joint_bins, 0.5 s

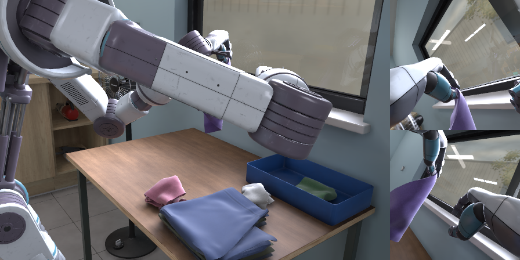R joints 73 55 -73 109 7 -11 72, 750 -74 334, 47 54 -70, 58 40 70, 35, tips 21 30 153, 30 86 154, 6 86 155. L joints 50 10 -44 120 131 98 -127, 707 67 446, 68 34 -65, -52 -40 -76, 0, tips 21 -47 154, 30 -67 156, 6 -65 155. Torso joints 537. Base. Camera -205 -988 619, 56 77 -31, 81 -59 2

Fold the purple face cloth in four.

126 135 130 133 129 130 128 76 128 128 128 128 128 128 128 128 128 131 126 126 126 127 133 120 0 128 128 128 128 128 128 128 128 128 128 128 128 128
